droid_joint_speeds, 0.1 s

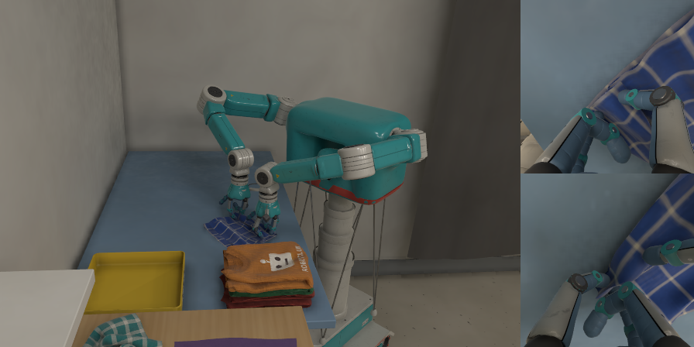R joints 100 48 -105 110 91 -59 86, 426 -149 15, 5 1 -100, 100 -9 5, 2, tips 0 -5 121, -17 0 79, 0 10 124, -98 0 106. L joints 98 23 -95 85 100 -69 -106, 437 5 15, -3 1 -100, 100 -9 -3, 27, tips 0 26 119, -17 0 79, 0 -15 123, -98 0 106. Torso joints 353. Base. Camera 1446 894 786, -68 -63 -38, -69 72 4

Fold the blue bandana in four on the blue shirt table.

[0.00, 0.00, 0.00, -0.01, 0.01, 0.00, -0.01, 1.00, 0.000, 0.000, 0.000, 0.000, 0.000, 0.000, 0.000, 0.000, 0.000, 0.000, 0.000, 0.000, 0.00, 0.00, 0.00, -0.01, 0.00, 0.00, -0.01, 0.73, 0.000, 0.000, 0.000, 0.000, 0.000, 0.000, 0.000, 0.000, 0.000, 0.000, 0.000, 0.000, 0.000, 0.000, 0.000, 0.00]
